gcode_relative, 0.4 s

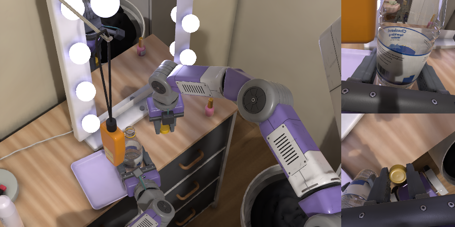R 600 -231 830, 0 0 -100, -50 -87 0, 31. L 618 -117 776, 92 -34 -17, -34 -94 0, 65. Camera -51 380 2176, 41 -40 -82, -67 -74 3

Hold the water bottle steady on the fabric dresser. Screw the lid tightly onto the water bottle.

T1 G91 G1 X-0.9 Y-0.3 Z84.2 A0.0 B0.0 C0.0 S0.0
T2 G91 G1 X-4.6 Y-38.5 Z4.8 A0.0 B0.0 C0.0 S55.1
